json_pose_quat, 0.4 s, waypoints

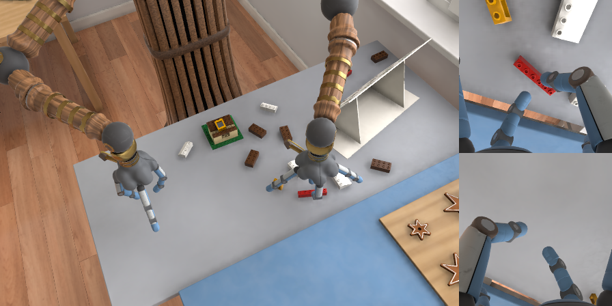R 598 -418 123, 0 0 -100, 9 100 0, 41, tips 0 -31 179, 146 0 158, 0 30 178, -146 0 158. L 800 81 55, 0 0 -100, -93 38 0, 28, tips 0 24 179, 144 0 159, 0 -24 179, -146 0 158. Base. Camera 1342 -357 1197, -56 18 -81, 42 90 -9
{"right": {"position": [0.598, -0.418, 0.123], "rotation": [0.002, 0.043, 0.999, 0.002], "gripper": 0.041, "thumb": [0.000, -0.031, 0.179], "index": [0.146, 0.000, 0.158], "middle": [0.000, 0.030, 0.178], "ring": [-0.146, 0.000, 0.158]}, "left": {"position": [0.800, 0.081, 0.055], "rotation": [0.002, -0.559, 0.829, -0.001], "gripper": 0.028, "thumb": [0.000, 0.024, 0.179], "index": [0.144, 0.000, 0.159], "middle": [0.000, -0.024, 0.179], "ring": [-0.146, 0.000, 0.158]}, "base": [0.000, 0.000, 0.000]}

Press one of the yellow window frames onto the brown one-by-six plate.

{"left": {"position": [0.798, 0.083, 0.040], "index": [0.146, 0.000, 0.157]}}
